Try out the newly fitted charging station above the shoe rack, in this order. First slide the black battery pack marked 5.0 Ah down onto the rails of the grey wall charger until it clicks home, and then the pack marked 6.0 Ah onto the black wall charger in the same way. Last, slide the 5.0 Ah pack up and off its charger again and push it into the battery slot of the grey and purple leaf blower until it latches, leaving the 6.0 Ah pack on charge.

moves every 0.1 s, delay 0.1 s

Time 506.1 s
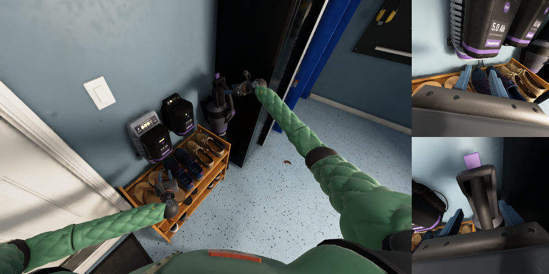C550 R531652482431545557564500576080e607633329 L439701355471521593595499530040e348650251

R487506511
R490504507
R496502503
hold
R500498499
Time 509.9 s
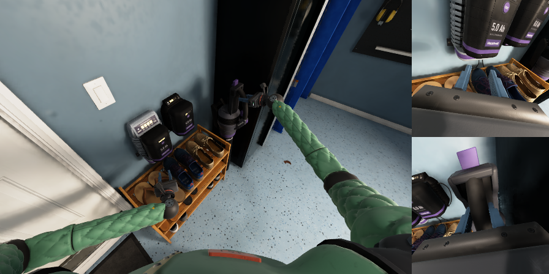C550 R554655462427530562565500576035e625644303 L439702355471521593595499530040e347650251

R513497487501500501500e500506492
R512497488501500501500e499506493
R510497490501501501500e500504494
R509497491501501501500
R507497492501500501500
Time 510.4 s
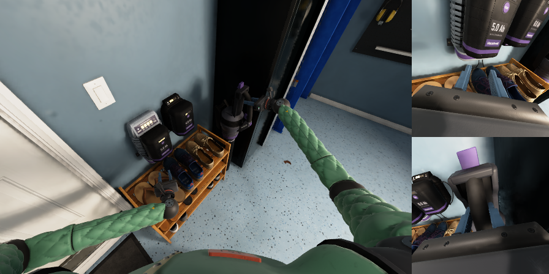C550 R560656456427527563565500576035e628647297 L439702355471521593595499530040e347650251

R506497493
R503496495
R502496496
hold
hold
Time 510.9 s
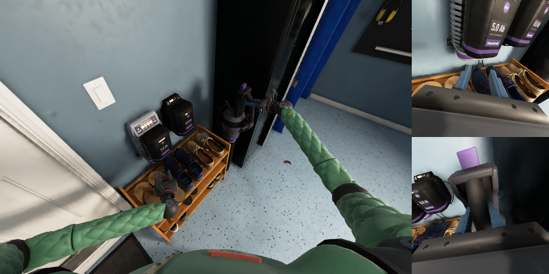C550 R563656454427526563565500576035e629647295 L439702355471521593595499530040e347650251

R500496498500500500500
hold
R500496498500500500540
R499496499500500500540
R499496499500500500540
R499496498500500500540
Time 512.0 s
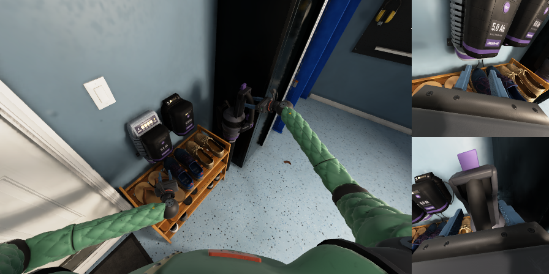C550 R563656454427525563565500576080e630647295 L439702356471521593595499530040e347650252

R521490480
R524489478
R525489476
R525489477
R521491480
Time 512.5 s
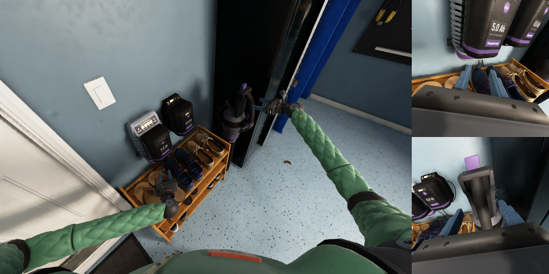C550 R575651444427526563565500576080e641645284 L438702356471521593595499530040e347650252

R517492484
R509494490
R502497496
hold
hold
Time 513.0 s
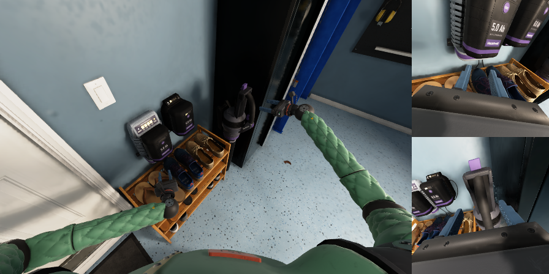C550 R581649439427525563565500576080e644643280 L438702356471521593595499530040e347650252

hold
hold
R500497498
hold
hold
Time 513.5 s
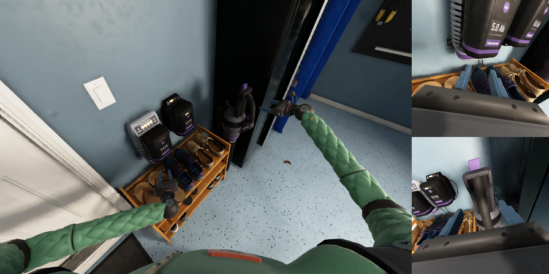C550 R581649439427525563565500576080e644643280 L438702356471521593595499530040e347650252

hold
hold
hold
hold
R490495493500497498500
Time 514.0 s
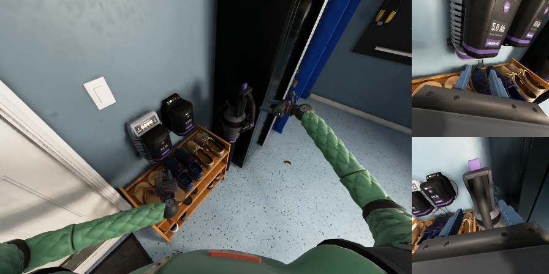C550 R581649439427525563565500576080e644643280 L438702356471521593595499530040e347650252

R479493487500494495500
R466489479501490491500
R456487473501486489500
R451485469501484488500e504489515
R451485469501484488530e501489517
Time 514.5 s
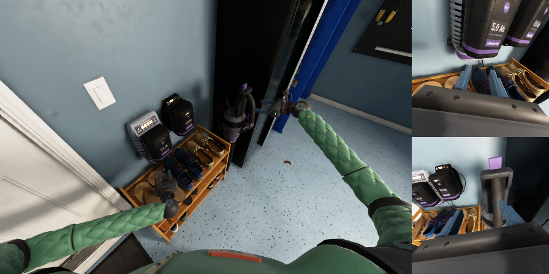C550 R566645430421535551552491585080e649638283 L438702356471521593595499530040e347651252

R450486469501484487500e499489520
R450485470501484487500
R448487470500484487500
R450488472500484488500
R448489473501484488500
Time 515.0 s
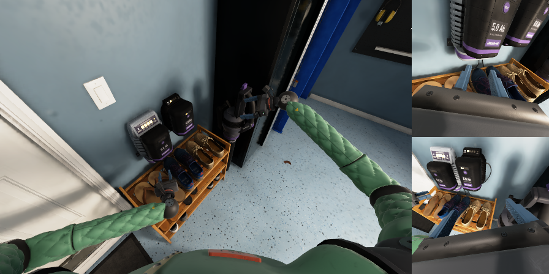C550 R541639415420552530523482596110e648631293 L439702356471521593595499530040e347650252

R447491475501484488500
R446493478501485488500
R445494480501485488500
R446496483501486489500
R445497484500486489500
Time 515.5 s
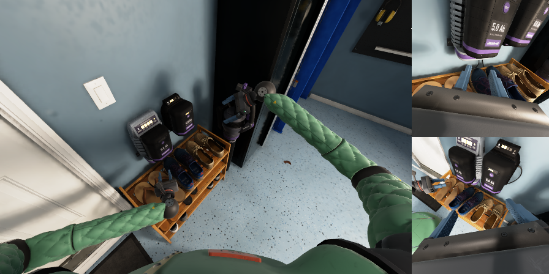C550 R513636404428568510492478597110e636629312 L439702356471521593595499530040e347650252

R446499485500486489500e456499540
R446499485501486489500e453498540
R445498485501486489500e450495540
R447498486501487489500e450492538
R447498486501487489500e447490537
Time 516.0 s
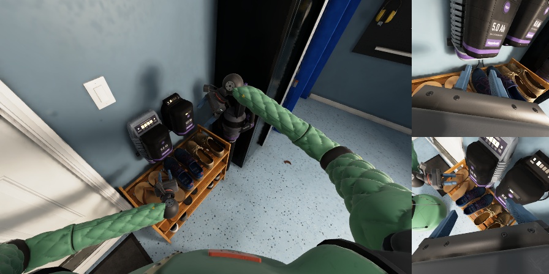C550 R485636396442581494464481591110e613627331 L439701356471521593595499530040e348650252

R448499486501487489500e446489534 L500500500
R448498486501486489500e443487533 L500503507
R447497486501486489500e440485531 L499508516
R448498487501487489500e439484528 L499513526
R449498488501487489500e438482525 L498515531
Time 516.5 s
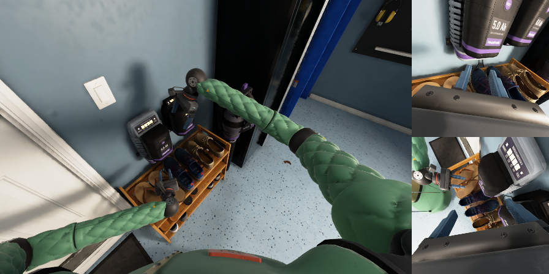C550 R458636390462591483440490579110e585620347 L439704360471521593595499530040e350651255

R448498488501487490500e436481522 L498516533
R450498491501488491500e437480518 L497515532499500500500
R458501500501491493500e444483512 L496512529
R465505509501495496500 L496509526
R477512512 L495507523
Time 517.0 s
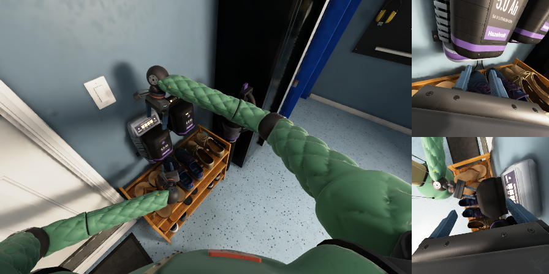C550 R433637387481596479425500566110e557611355 L437713377470521593595499530040e356653262

R487516510 L495504521
R495517506 L496502519
R499515502 L496502515
R501509499 L498501508
L499499503
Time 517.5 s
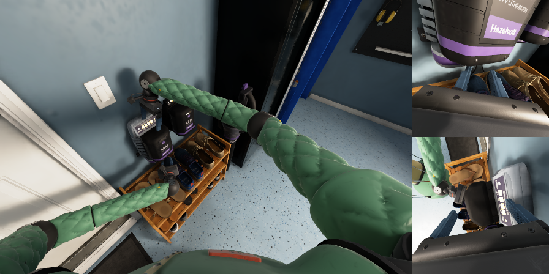C550 R427645391482596479424500565110e553612354 L434715386470521593595499530040e358653266

hold
hold
hold
hold
R502499500
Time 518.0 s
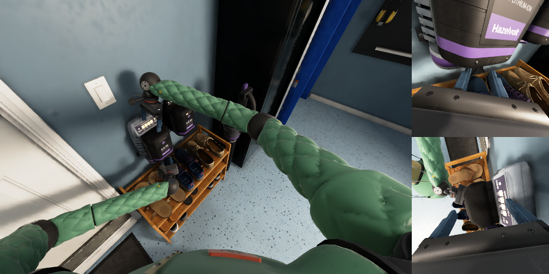C550 R427646391482596479424500565110e553612354 L434715387471521593595499530040e358653266

R504499500 L502498499
hold
hold
hold
L500496500502500501500
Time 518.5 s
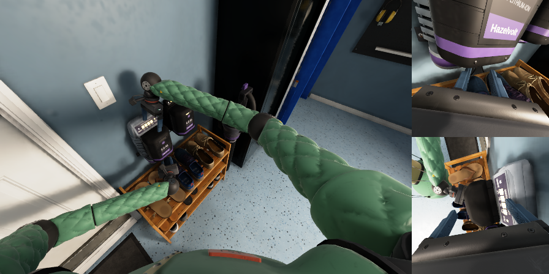C550 R428646391482596479424500565110e554612354 L435715387471521593595499530040e358653266

L500494500503500501500
L500492500504500501500
L500491500504500501500
L500492500504500502500
L500492500504500502500
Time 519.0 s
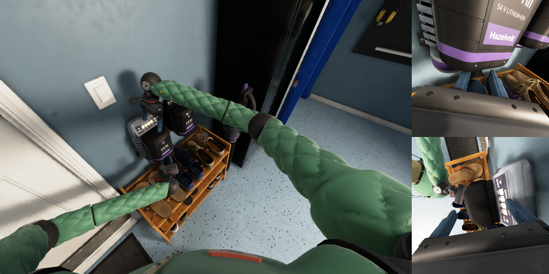C550 R428646391482596479424500565110e554612354 L434713387470515594595499530040e358653266

L500489501504500502500
L500487501504500502500
L499484501505500502500
L498482502505500502500
L498484503504500503500
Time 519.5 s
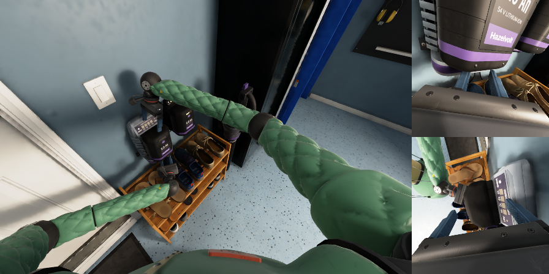C550 R428646390482596479424500565110e554612353 L434710386470507595595498530039e359654265

L497484505504500503500
L496484505504500503500
L495483506504500503500e498494509
L495483506505500502500
L494482507505499502500
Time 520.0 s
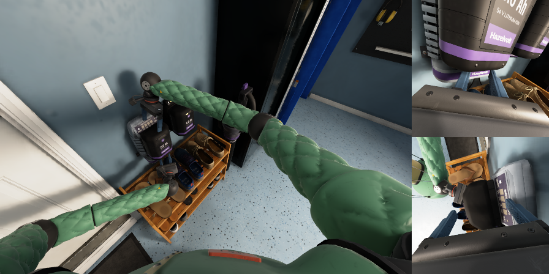C550 R428646390482596479424500565110e554612353 L433706387471501596596500529040e358652266

L493481508506499501500
L493480509507499501500
L493480509507499501500
L495480507506499501500
L498478504506499501500
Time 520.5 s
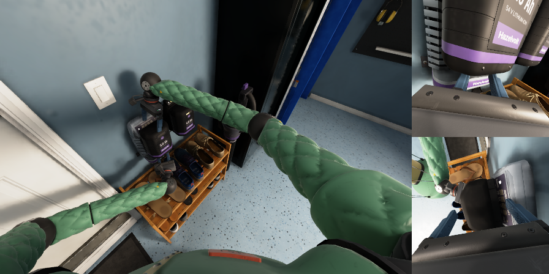C550 R428646390482596479424500565110e554612353 L431701390470494595595500530040e357651267

L499476502
L500476501504500501500
R501498498 L500479501
L500486500
hold
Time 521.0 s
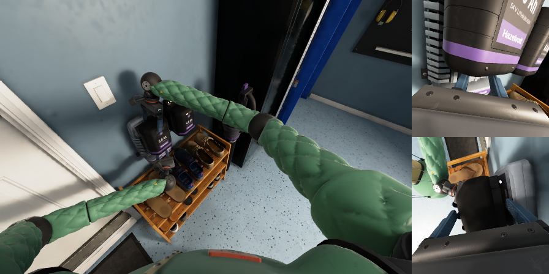C550 R428646390482596479424500565110e554612353 L430694391470492595595500530040e354649267

hold
hold
hold
R503501501499500501500
R505505503499500501493
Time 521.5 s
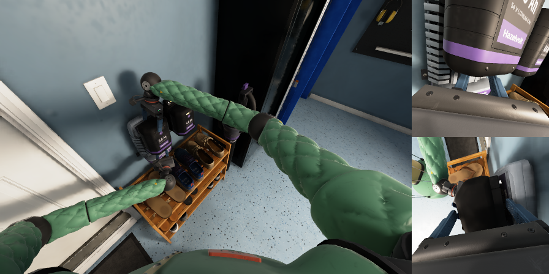C550 R428646390481596479424500565110e555613353 L430694390470492595595500530040e355649267

R505504501499500501500
R504500498
hold
hold
R501498498500500500460
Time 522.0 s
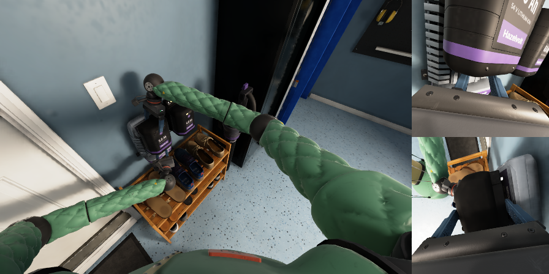C550 R430648391481596478424500565103e556613353 L430694390470492595595500530040e354649267

R501498499500500500460
R501498499500500500490
R501498499501500500490
R501498499501500500490
hold
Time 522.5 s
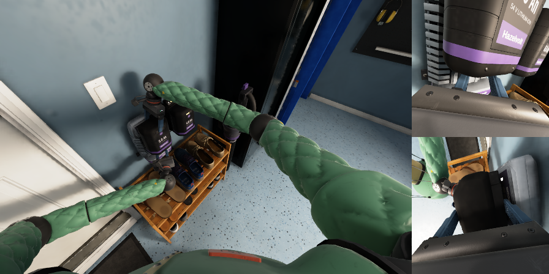C550 R430648391481596478424500565097e556613353 L430694390470492595595500530040e354649267

hold
hold
hold
hold
R504498497501502500500 L503495498502500500480
R506497496501504500500 L505496496
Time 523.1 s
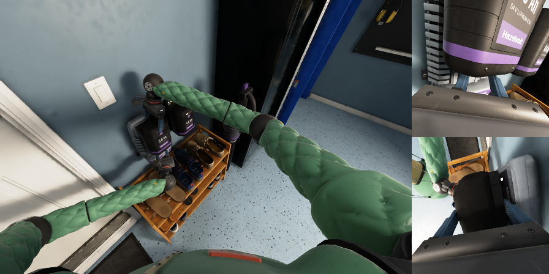C550 R430648391481596478424500565097e556614353 L430694390470492595595500530040e355649267

R508496494500506500500 L507495494
R508495493500507500500 L508493493
R509495492501508500500e505507496 L509493493503501500500
R510495493501508500500e506508496 L509493493
R510495493501508500500 L509493493
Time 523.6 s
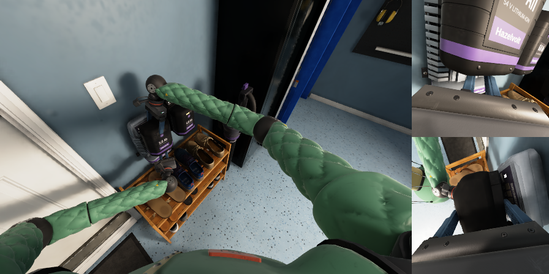C550 R433647388478596480432500573097e561617351 L434693388471491595596500529020e355650266

R510495493500508500500 L509492493e503501504
R510494492500508500500 L510492492502501500500
R511494491500509500500 L511492492
R514495491500511501500 L514493492502502500500
R518494491500512501500 L518492492502503500500
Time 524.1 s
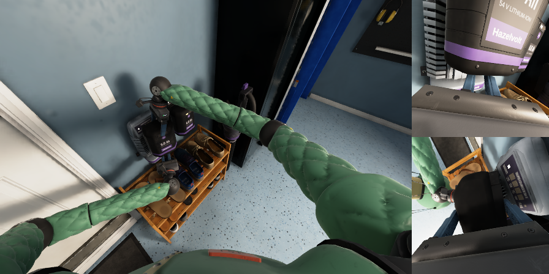C550 R438646384476596484445500584097e568620349 L438692384472491596596500528020e356651266

R521494492500514500500 L521492492502503500500
R523494491500515500500 L523492492502503500500
R523494491500515501500 L522492492502504500500
R523494491500515501500e519510490 L522492492502504500500
R522494492499515501500e517510490 L522491493502504500500
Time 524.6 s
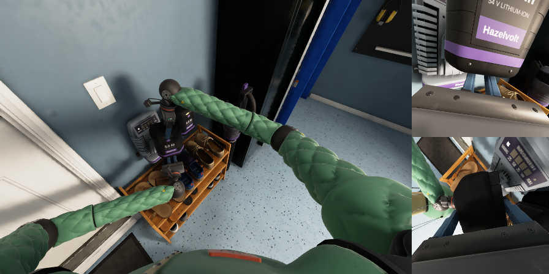C550 R448645380473596492470499595097e580624345 L449690380478491597598500522020e359653266

R522494495499515501500e517508491 L522491495502503500500
R522493498500515501500e517506492 L523491498502503500500
R522493501500515500500e515504493 L522490502502503500500
R521492505500515500500 L521489506502505500500
R520491508500515501500 L519489509502506500500e507497516
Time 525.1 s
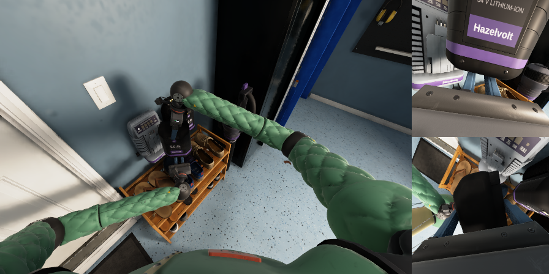C550 R459642380472596499498500600097e590627341 L459688380484491598599500516020e363655269

R519491512500515501500 L519488512502506500500e507497518
R518490514500515501500 L519487515502505500500e509497519
R519490515500516501500 L519488515502505500500
R519489514500516501500 L519488515502505500500
R519489514500515500500 L519487515502505500500
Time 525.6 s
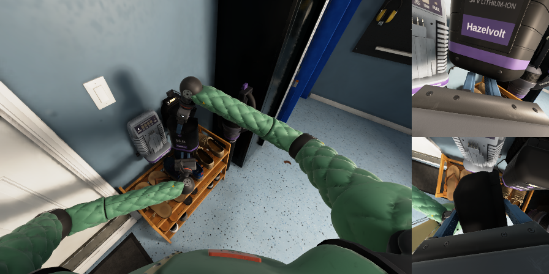C550 R469639387472596508526500596097e596626339 L469685387493492599600500507020e366654277

R519489514500515500500 L519487515502505499500
R520489515500516501500 L519487516502505499500
R519490514500515501500 L518488516502505500500
R518490515500515501500 L518488516502505500500
R518489515500515501500 L519487515502505500500
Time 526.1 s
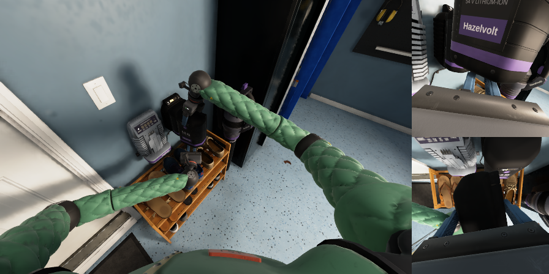C550 R478635395476596515552500585097e600625338 L478681395502492600600500498020e370653284

R518489514500515501500e502501499 L519487515502505499500e511495520
R519489514500516500500 L519488515502505499500
R518490515500516501500 L517488516502505499500
R517490516500515501500 L517488516502505500500
R516490515500515501500 L516488517502505500500
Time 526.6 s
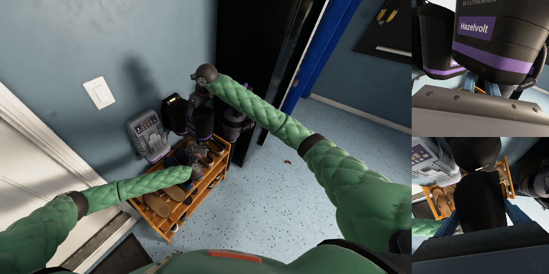C550 R488631404481596521575500567097e602624337 L487677404511491599599500489020e374650292

R515490516500515501500 L515488517502505499500
R514491517501516500500 L514489518502504499500
R513491517500516500500 L514489519502504499500
R512491517500515501500e498491507 L514489519502504499500
R512491518500515501500e502484509 L512490519502504499500
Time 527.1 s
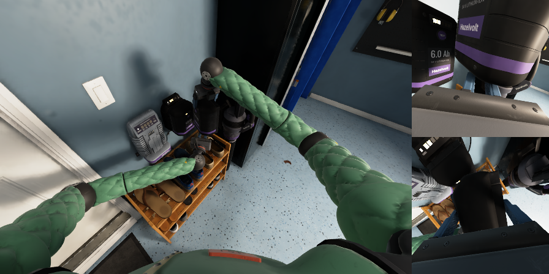C550 R495628413488596526590500543097e602622338 L495674414518491598598500482020e379648299

R512491519500515500500e500485509 L512489519502504499500
R512491519500515500500e495490508 L512489519501505499500
R511492518501515501500e498487509 L511490520501505500500
R511491519500516501500e501481511 L512489520502504499500
R512491518500515500500e497484510 L512489519502504499500
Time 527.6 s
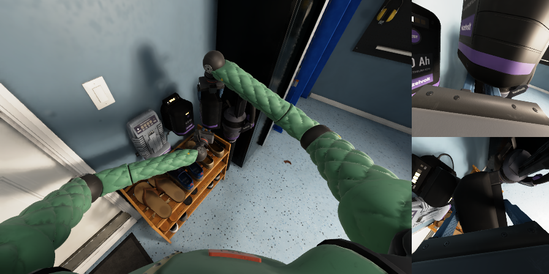C550 R502626424495596529599500516097e604613342 L502671424526491596597500474020e384644306

R513491519500515500500e493489509 L512489519502504499500
R512491518501515501500e494487509 L511489520502504499500
R511491518500516500500e496481511 L513489519501504499500
R511490519500516500500e493483511 L511488519501504499500
R511491518500515500500e490489509 L511489519502504499500
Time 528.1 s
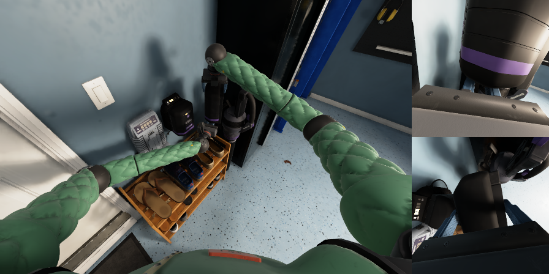C550 R508623434504596528599500486097e603605346 L508669435533491594594500467020e390640313

R511492518500515500500e491486510 L512490519502505499500
R512491519500515501500e493480511 L512489521502505499500
R513492522500515500500e490482511 L513490522501505499500
R515492525501514500500 L516489525501505499500
R516494526501512500500 L517492527502505499500
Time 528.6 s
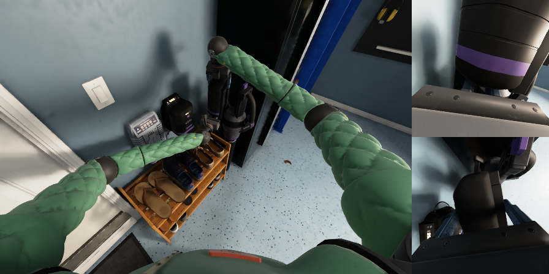C550 R515621446512596526592500460097e601598350 L515666447541491591591500459020e398635321

R518495528500511501500 L518492529502504499500e538487523
R517495526500509500500 L518493527501503499500
R516496525500507500500 L517494526501503499500
R515496523500505500500 L516494524502503498500
R515496523500505500500 L515494523502503498500
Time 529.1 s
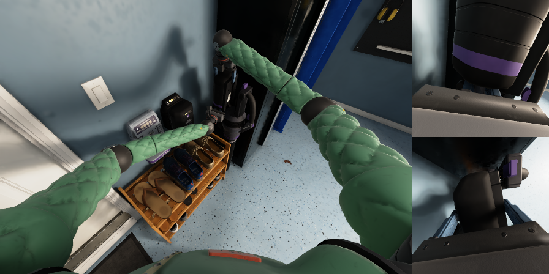C550 R525621460516596524583500444097e597593353 L524667462547491588588500453020e413629329

R515495523501505500500 L516493523501503499500
R514496522500505500500 L515495522501503499500
R513496520500505500500 L514494519501503499500
R510496517500504501500 L511495515501502499500
R508496512500503500500 L508494511501501499500
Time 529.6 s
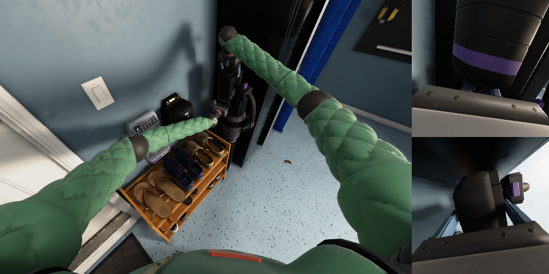C550 R533621473518596522577500437097e592589355 L532667474553491585585500447020e429621336

R505496508 L506494507501501499500
hold
hold
R498496497500500500500
hold
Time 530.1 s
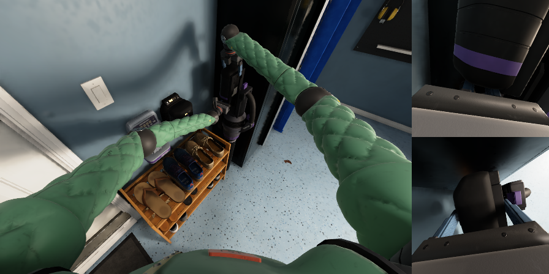C550 R535621476519596522576500435097e591587356 L535667478554491584584500446020e433619338

hold
R502497496 L503495493
R505497493 L506495490
R508497490 L508496488
R508497489 L508495488
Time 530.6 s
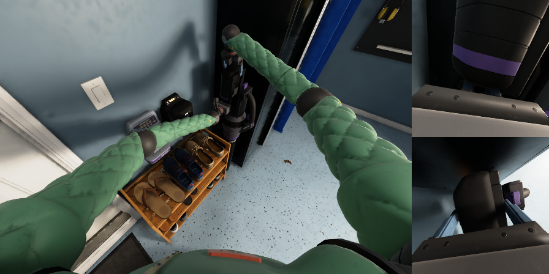C550 R537621475519596522576500435097e594588355 L537667476554491584584500446020e434620337

R508497490 L508495488
R506498491 L507496489
R505498492 L506496490
R505498493 L505496491
R505497494 L505495492
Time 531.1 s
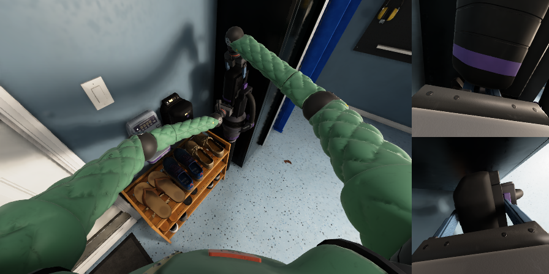C550 R541622471519596522576500435097e599590353 L540667472554491584584500446020e434623336

R503497494 L504495493
R502497494 L504494493
R502498495 L503495493
R502500496 L502497494
R501502497 L501499495
